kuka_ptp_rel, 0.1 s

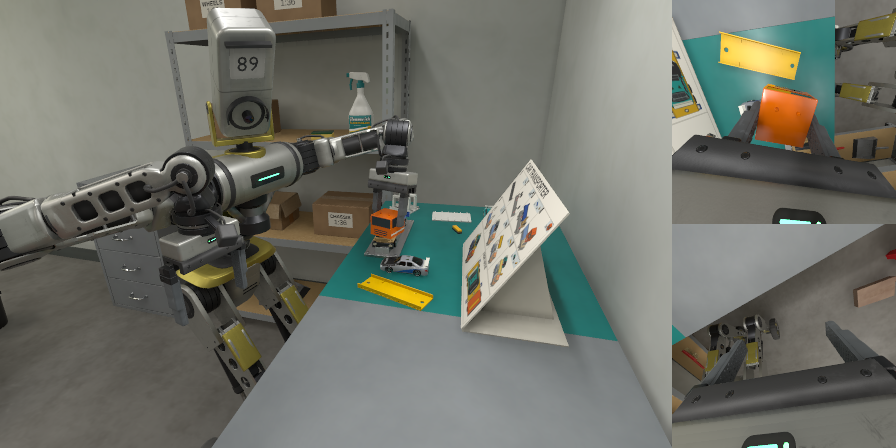R joints 146 85 -124 125 107 -106 41, 303 -353 968, 0 0 -100, 0 -100 0, 110. L joints 103 46 -87 114 -72 89 152, 379 129 953, -2 -17 -98, -99 12 0, 60. Torso joints 311. Base. Camera 770 -676 1294, -52 77 -37, 83 55 -4

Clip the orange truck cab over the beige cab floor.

R: PTP_REL {A1 -0.10, A2 -0.09, A3 -0.08, A4 -0.15, A5 -0.05, A6 0.11, A7 -0.11}
L: PTP_REL {A1 -0.05, A2 -0.11, A3 -0.04, A4 -0.18, A5 -0.02, A6 0.01, A7 -0.08}
L: GRIP(49.4)
SET_base({forward -0.1, left 0.0, turn_left 2.74})
